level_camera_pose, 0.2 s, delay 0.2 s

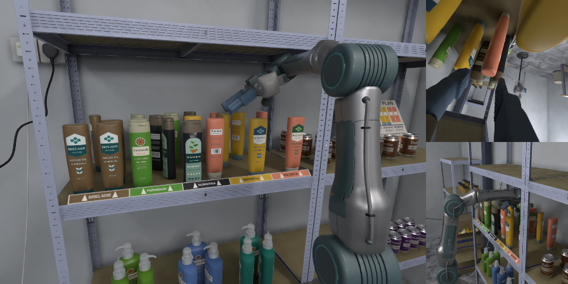R 63 66 815, -78 58 -25, 31 0 -95, 52. Base. Camera 1333, 0 22 98, 100 -1 0
R516517454422558475531500405052 B500500500

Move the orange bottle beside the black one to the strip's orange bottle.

R507526451431569478531500405052
